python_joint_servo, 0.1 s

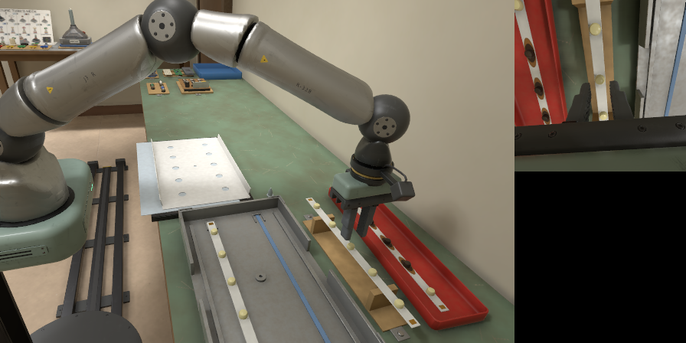R joints 19 53 -17 61 15 68 56, 638 -301 72, 0 0 -100, -100 0 0, 24. Torso joints 440. Base. Camera 278 -699 461, 32 82 -48, 94 -33 6
arm.servo_j([0.325, 0.925, -0.291, 1.059, 0.254, 1.189, 0.972])
arm.gripper.move(0.024)
torso.move(0.440)
base.move(0.000, 0.000, 0.000)

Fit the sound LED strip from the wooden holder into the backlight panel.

arm.servo_j([0.325, 0.940, -0.288, 1.072, 0.258, 1.160, 0.969])
